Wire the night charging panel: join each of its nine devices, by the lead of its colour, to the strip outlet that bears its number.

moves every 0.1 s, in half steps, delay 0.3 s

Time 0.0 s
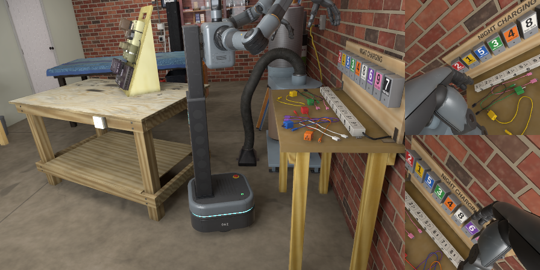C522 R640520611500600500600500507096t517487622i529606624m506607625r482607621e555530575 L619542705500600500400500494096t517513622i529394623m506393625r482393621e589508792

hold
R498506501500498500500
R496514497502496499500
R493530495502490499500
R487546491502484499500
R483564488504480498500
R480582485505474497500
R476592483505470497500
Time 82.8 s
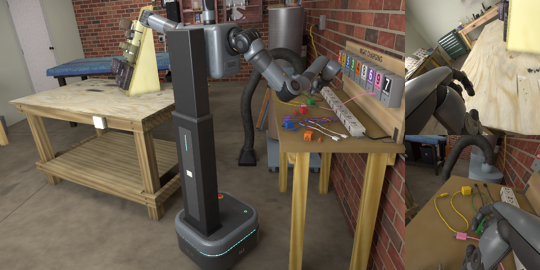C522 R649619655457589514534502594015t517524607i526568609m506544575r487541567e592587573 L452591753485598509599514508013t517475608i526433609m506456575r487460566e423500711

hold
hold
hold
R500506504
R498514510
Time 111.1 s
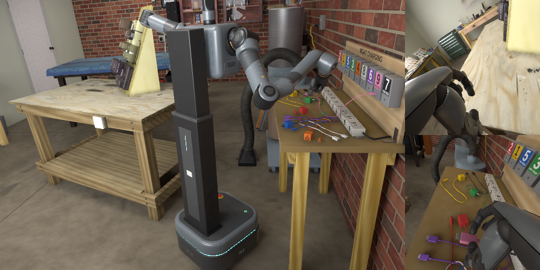C522 R630605609464592514554508584005t517530607i525559609m506545563r487542557e560583542 L453591753485598509599514508013t517475608i526433609m506456575r487460566e423500712

R503500512500498500500 L505500502500502500500 B500500490
R502500514502496499500 L505500502 B500500489
R502500517502496499500 L505498502 B500500488
R502500519500496500500 L505498502 B500500487
R503500521500496500500 L505500502 B500500486
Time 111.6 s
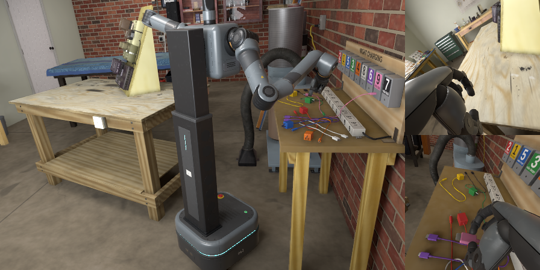C522 R630605607464592515555508583005t517530607i525559609m506545563r487542557e559583540 L459591755486598510599514502013t517475608i526433609m506456575r487460566e427501716

R503500525500494500500 L505500502500502500500 B500500485
R504500527500494500500 B500500483
R504500527500494500500 L504500500 B500500482
R503500530500494500500 L504500500 B500500481
R503500534500494500500 L505500502 B500500481
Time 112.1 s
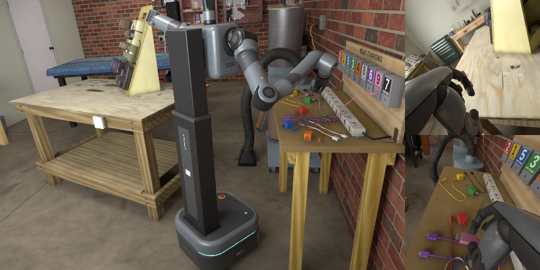C522 R630605606464592516555508583005t517530607i525559609m506545563r487542557e559583539 L467591758486598511599514497013t517475608i526433609m506456575r487460566e431501720

R505500533500492500500 L504500503500502500500 B500500480
R506498535500492500500 L503500501 B500500479
R505500538500492500500 L504500498 B500500478
R505500538502492499500 L504500500 B500500478
R506500539502492499500 L504500500 B500500477
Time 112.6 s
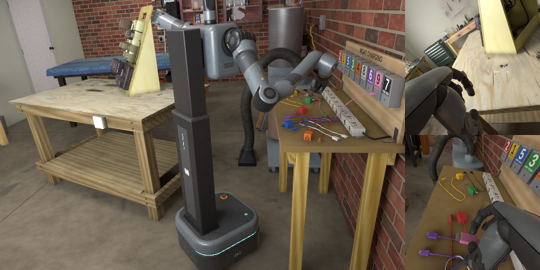C522 R630605605464592516556508583005t517530607i525559609m506545563r487542557e559584537 L478591760487598512598514489013t517475608i526433609m506456575r487460566e439501725

R505500542499492498500 L503500501 B500500476
R506500544499490498500 L503500501 B500500476
R506498544500490500500 L502500499500502500500 B500500476
R506498544500490500500 B500500476
R506500544500490500500 L500500500 B500500475
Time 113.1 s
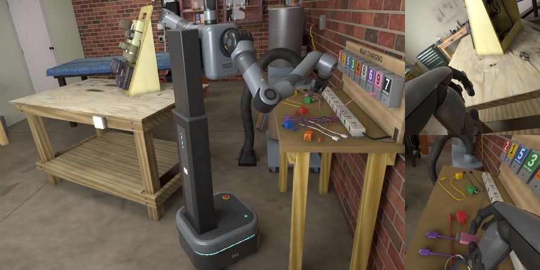C522 R630605604464592516557508582005t517530607i525559609m506545563r487542557e559584536 L491591761488598513597514480013t517475608i526433609m506456575r487460566e448501731

R506500544502492499500 B500500475
R507500546502492499500 B500500475
R507500546500490500500 L500500500 B500500475
R507500546500490500500 B500500475
R507500546500490500500 B500500476
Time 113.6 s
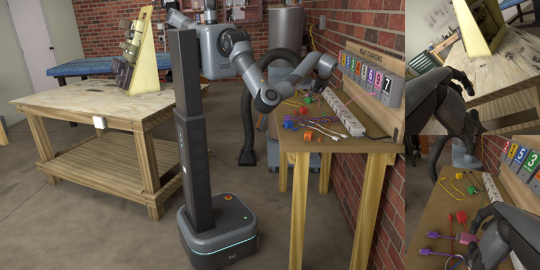C522 R630605604464592516557508582005t517530607i525559609m506545563r487542557e560585535 L505591761490598514594514469013t517475608i526433609m506456575r487460566e461501736

R507498546500490500500 B500500476
R505498547500490500500 L497500499 B500500477
R504500545502490499500 B500500477
R506500544502492499500 B500500478
R507500541500492500500 L498500501500498500500 B500500478
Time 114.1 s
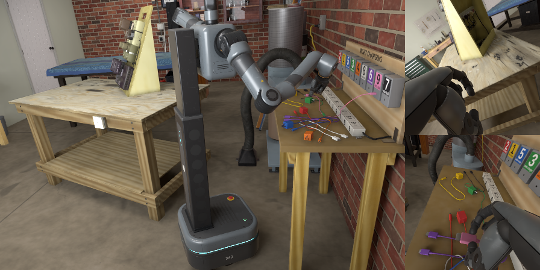C522 R630605605464592516556508582005t517530607i525559609m506545563r487542557e560585535 L516591761491598515591514462013t517475608i526433609m506456575r487460566e469501739

R507500541500490500500 L496500502 B500500479
R506500539500492500500 B500500480
R504498540499492498500 L496498500 B500500481
R503500539499492498500 L496498500 B500500481
R504500536500492500500 L496500500 B500500482
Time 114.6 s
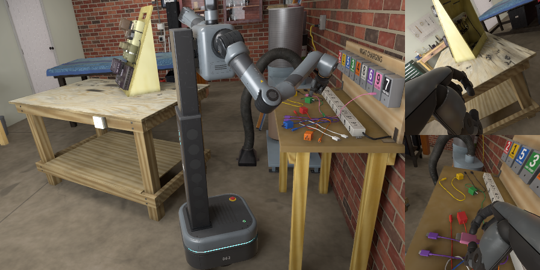C522 R630605605464592516556508583005t517530607i525559609m506545563r487542557e561585536 L527591759492598516588514455013t517475608i526433609m506456575r487460566e479501741

R505500533502492499500 B500500484
R504500531502494499500 L496500502500498500500 B500500485
R504500531500494500500 L495500503 B500500486
R503498530500494500500 L494500501 B500500487
R501498526500494500500 L494500501 B500500489
